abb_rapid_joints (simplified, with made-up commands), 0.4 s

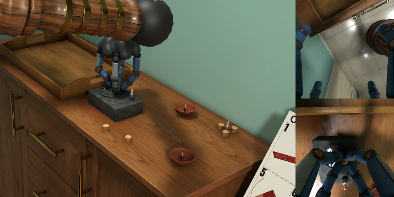R joints 11 77 -94 73 -102 82 -68, 739 66 68, 0 0 -100, 66 -75 0, 19, tips 0 -19 177, 18 0 178, 0 19 177, -20 0 178. L joints -17 102 81 119 -102 -94 2, 476 556 365, 5 -3 -100, 26 -96 4, 195, tips 0 110 179, 110 0 179, 0 -110 179, -110 0 179. Torso joints 398. Camera -202 -1023 758, 63 63 -45, 73 -68 7
T_ROB_R: MoveAbsJ [10.7,76.7,-94.4,72.8,-101.7,82.0,-67.8], v10, fine, tool0;
T_ROB_R: g_MoveTo 18.6;
T_ROB_R: Set_thumb [0.0,-19.1,177.4];
T_ROB_R: Set_index [17.6,0.0,177.7];
T_ROB_R: Set_middle [0.2,19.2,177.2];
T_ROB_R: Set_ring [-19.8,-0.3,177.6];
T_ROB_L: MoveAbsJ [-17.0,102.1,81.1,118.9,-102.1,-94.1,2.4], v10, fine, tool0;
T_ROB_L: g_MoveTo 195.4;
T_ROB_L: Set_thumb [0.0,109.8,178.8];
T_ROB_L: Set_index [109.9,0.0,178.8];
T_ROB_L: Set_middle [0.0,-109.9,178.8];
T_ROB_L: Set_ring [-109.9,0.0,178.8];
Set_torso [398.5];

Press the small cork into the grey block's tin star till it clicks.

T_ROB_R: MoveAbsJ [11.3,77.7,-94.0,74.2,-101.0,82.9,-67.3], v40, fine, tool0;
T_ROB_R: g_MoveTo 23.1;
T_ROB_R: Set_thumb [0.0,-21.3,178.4];
T_ROB_R: Set_index [20.6,0.0,178.7];
T_ROB_R: Set_middle [0.2,21.5,178.3];
T_ROB_R: Set_ring [-20.8,-0.3,178.6];
